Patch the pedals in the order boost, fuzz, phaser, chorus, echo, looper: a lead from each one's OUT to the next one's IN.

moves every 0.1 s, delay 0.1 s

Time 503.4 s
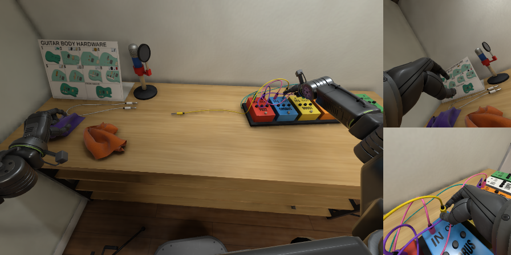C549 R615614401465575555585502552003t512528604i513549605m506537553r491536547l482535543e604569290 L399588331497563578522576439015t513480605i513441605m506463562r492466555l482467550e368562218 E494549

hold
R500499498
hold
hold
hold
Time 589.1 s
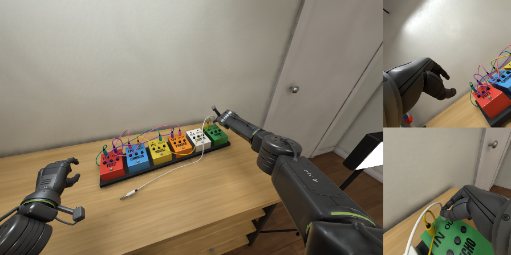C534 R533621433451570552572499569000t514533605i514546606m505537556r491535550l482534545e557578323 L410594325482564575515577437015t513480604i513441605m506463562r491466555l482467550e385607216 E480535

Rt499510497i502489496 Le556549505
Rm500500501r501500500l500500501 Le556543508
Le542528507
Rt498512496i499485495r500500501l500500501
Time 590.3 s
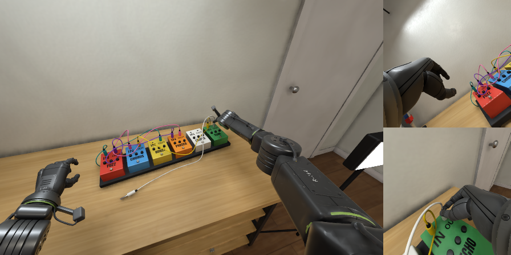C534 R533621433451571552572499569000t514533605i514547607m505537554r492536548l481534543e557578323 L410594325482564575515577438015t513480604i513441605m506463562r491466555l482467550e408627218 E480535

R508470482501498499500t499488500i499510499m500499507r500498506l501499506
R512457466504496498500t500486500i498512499m500499507r500499505
R508456449508491495500i498512500r500499504l500500502e574485475
R498461439512487493500t500494500i499505500m500500502l500500501e568486471
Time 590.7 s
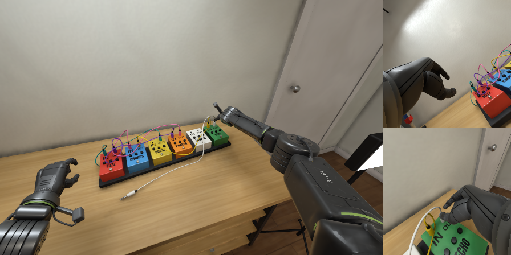C534 R535612426452571552571497571010t513523605i513556605m505536561r492534554l482533549e576574317 L410594324482564574515577438015t513480604i513441605m506463562r491466555l482467550e408627216 E480535

R488470436514484491500t500499500
R481477438514483490500
R478482440515482490500
R476484441515482490500l500499501
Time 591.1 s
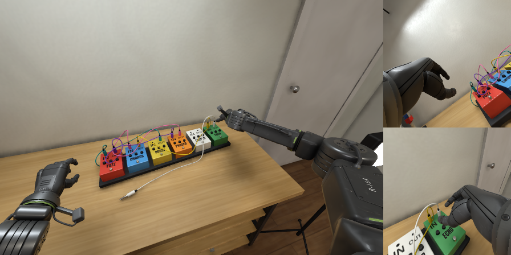C534 R532603409450568554559481578015t513520605i513559605m505536562r492534555l482533549e590572310 L410594324482564574515577438015t513480604i513441605m506463562r491466555l482467550e407627217 E480535

R475488442515481490500
R475490443515481489500
R474493444515482489500
R472495445515482489500
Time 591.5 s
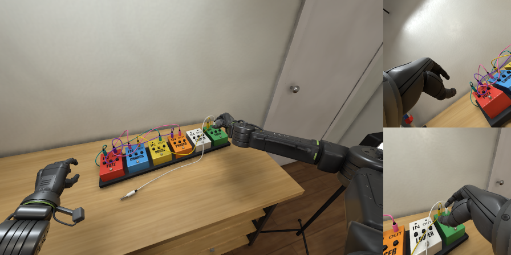C534 R524598390447565555539461584015t513520605i513559605m505536562r492534555l482532550e599571302 L410594324482564574515577438015t513480604i513441605m506463562r491466555l482467550e407627217 E480535

R471498446515482490500
R470500447515482490500
R470502448515482490500e504503494
R469504448515482490500e502502497
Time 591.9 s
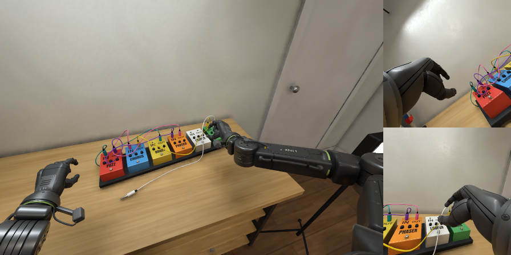C534 R515597373444562555517444581015t513520605i513559605m505536562r492534555l482532550e603572297 L410594324482564574515577438015t513480604i513441605m506463562r491466555l482467550e407627217 E480535

R468506449516481489500e499505499
R467507449516481489500
R466509450515481489500
R466510451515482490500
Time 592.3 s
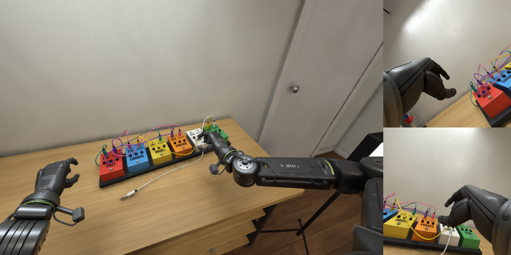C534 R503599354440560554490428569015t513520605i513559605m505536562r492534555l482532550e603574297 L410594324482564574515577438015t513480604i513441605m506463562r491466555l482467550e407627217 E480535

R465511451515482490500
R465511451515482490500
R465512451515482489500e485514510
R465512452515483490500e483515512
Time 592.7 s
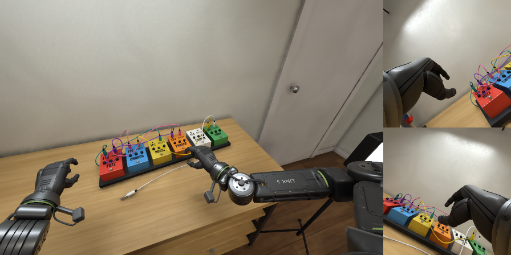C534 R493602340437558552472421554015t513520605i513559605m505536562r492534555l482532550e601578298 L410594324482564574515577438015t513480604i513441605m506463562r491466555l482467550e407627217 E480535

R467513456512486492500e480516513
R471512462508490494500
R481509475504494497500
hold
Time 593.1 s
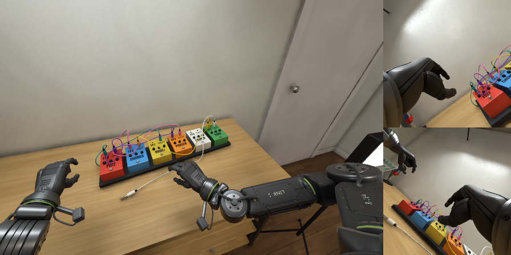C534 R482606326435557549456418536015t513520605i513559605m505536562r492534555l482532550e595584302 L410594324482564574515577438015t513480604i513441605m506463562r491466555l482467550e408627217 E480535

hold
hold
hold
hold
R500499499
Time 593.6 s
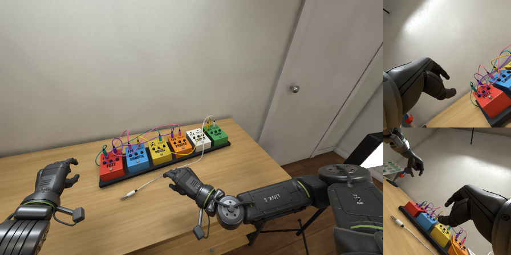C534 R480607323434557548454418534015t513520605i513559605m505536562r492534555l482532550e593586303 L410594324482564574515577438015t513480604i513441605m506463562r491466555l482467550e408627217 E480535

E507501
E526502
E557505
E591508
E621511
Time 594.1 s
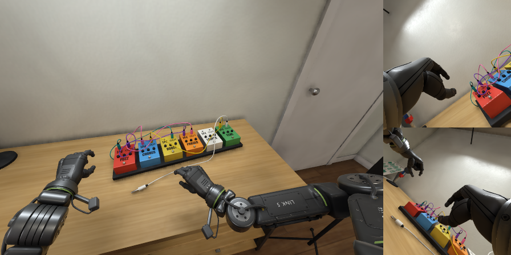C535 R492607324441557556459418540015t513520605i513559605m505536562r492534555l482532550e602585290 L423594335492564576507577436015t513480604i513441605m506463562r491466555l482467550e407626228 E488535

E643513
E655514
E656514
E646514
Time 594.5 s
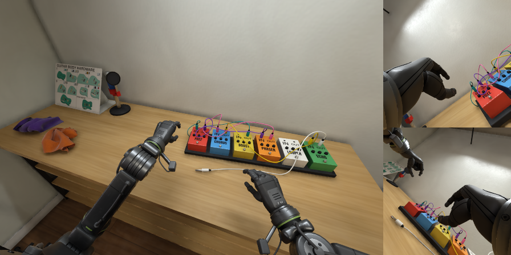C538 R553606306489557581492418557015t513520605i513559605m505536562r492534555l482532550e618584212 L506593357541564565466577446015t513480604i513441605m506463562r491466555l482467550e427625284 E526539

E625512
E595509
E558505
hold
